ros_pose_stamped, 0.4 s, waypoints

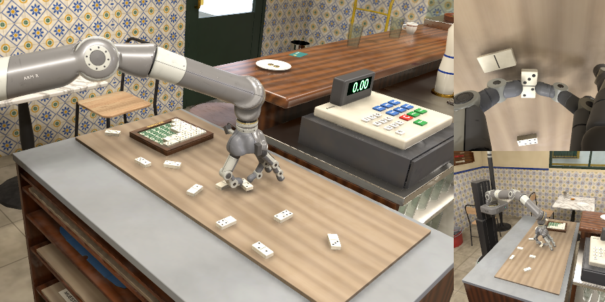R 817 -191 32, 7 0 -100, 100 1 7, 18, tips 0 -22 157, 30 107 170, 0 19 160, -30 107 170. Base. Camera 80 -1200 738, 49 75 -44, 85 -52 7
pose: {position: {x: 0.8174, y: -0.1906, z: 0.0316}, orientation: {x: 0.702, y: 0.712, z: 0.024, w: 0.024}}
gripper: {position: 0.0177}
thumb: {thumb_x: 0.0000, thumb_y: -0.0222, thumb_z: 0.1574}
index: {index_x: 0.0303, index_y: 0.1070, index_z: 0.1697}
middle: {middle_x: 0.0000, middle_y: 0.0188, middle_z: 0.1599}
ring: {ring_x: -0.0303, ring_y: 0.1074, ring_z: 0.1695}
base: {forward: 0.0000, left: 0.0000, turn_left: 0.000}

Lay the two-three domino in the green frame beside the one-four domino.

pose: {position: {x: 0.8082, y: -0.1070, z: 0.0593}, orientation: {x: 0.681, y: 0.732, z: 0.025, w: 0.022}}
gripper: {position: 0.0027}
thumb: {thumb_x: 0.0000, thumb_y: -0.0198, thumb_z: 0.1560}
index: {index_x: 0.0303, index_y: 0.1024, index_z: 0.1729}
middle: {middle_x: 0.0000, middle_y: 0.0152, middle_z: 0.1582}
ring: {ring_x: -0.0303, ring_y: 0.1024, ring_z: 0.1726}
base: {forward: -0.0001, left: 0.0000, turn_left: 0.000}
